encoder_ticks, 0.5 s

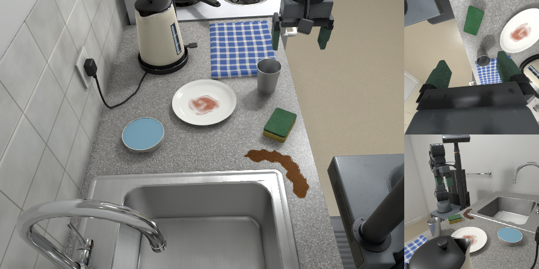R joints -59 5 80 2 95 62, 259 342 279, -4 1 -100, 5 100 0, 94. Torso joints 442. Camera -361 537 724, 63 4 -78, 0 -100 -6
1379,2110,2958,2070,3133,2750,94,442

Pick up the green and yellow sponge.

1440,2119,3179,2264,2957,2866,94,442
